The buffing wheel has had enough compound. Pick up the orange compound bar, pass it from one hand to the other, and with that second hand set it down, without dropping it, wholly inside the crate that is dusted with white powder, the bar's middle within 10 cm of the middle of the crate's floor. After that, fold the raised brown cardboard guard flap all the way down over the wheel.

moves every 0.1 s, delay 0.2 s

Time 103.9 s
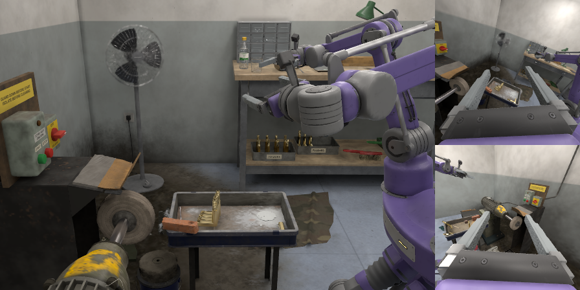C520 R548558620437507422422500563080e629527577 L526545469472507596588461528080e631524464

hold
R500502500 L500502500
R500508500e500508500 L500508500e500508500
R500515500e501516500 L500515500e501516500
R501521500e500521500 L501521500e500521500
R501525500e500521501 L501525500e499521500
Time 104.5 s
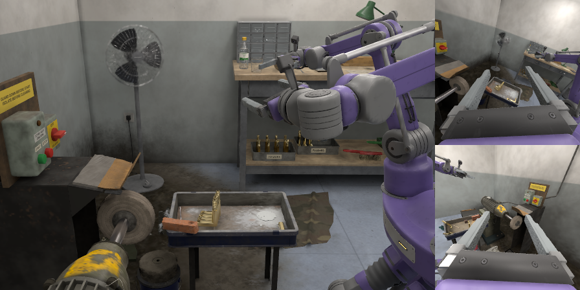C520 R548562620437507422422500563080e629531577 L526549469472507596588461528080e631527464

R499525500e499521501 L499525500e499521500
R499522500e499520500 L499522500e499520500
R500520500e499520500 L500520500e500520500
R500521500e499520500 L500520500e499520500
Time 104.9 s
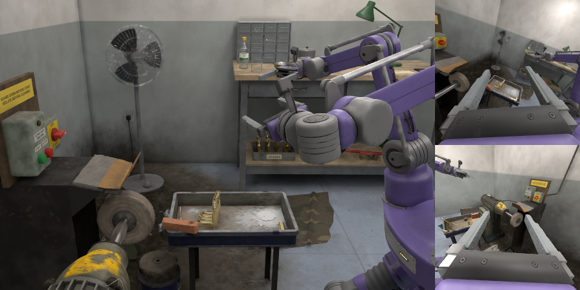C520 R548572620437507422422500563080e629540578 L526560469472507596588461528080e630536464

R499520500e499520499 L499520500e499520501
R499519500e499520499 L499520500e499520501
R500519500e498521499 L500520500e499520501
R500520500e498521499 L500519500e500521502
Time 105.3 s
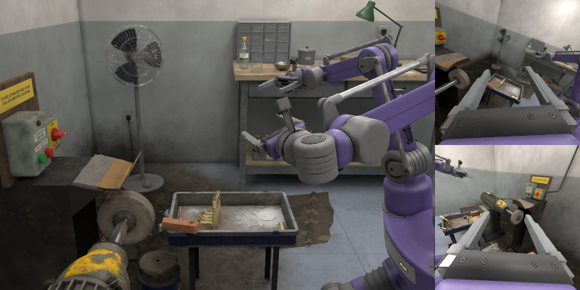C520 R548581620437507422422500563080e628549578 L526569470472507596588461528080e630545464

R500516500e498521498 L500516500e500521502
R500509500e499517497 L501510500e501517502
R501503500 L501503500
hold
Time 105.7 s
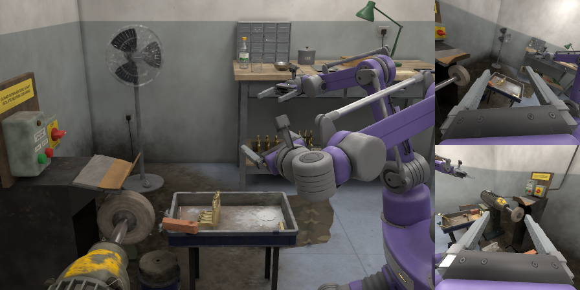C520 R548588620437507422422500563080e627557577 L526575469472507596588461528080e630554465

hold
hold
hold
R496510497500500498500
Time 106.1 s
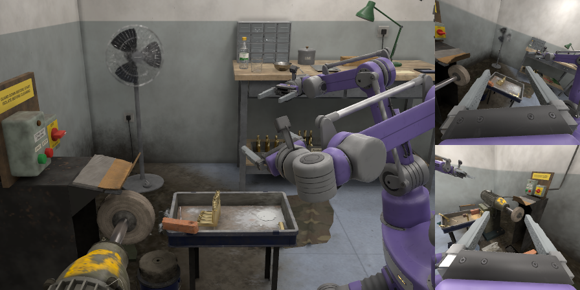C520 R548588620437507422422499563080e627557576 L526575469472507596588461528080e630554465

R491521495499499496500
R487530492499499494500
R484536491499500492500 L500500500
R481543489499500490500
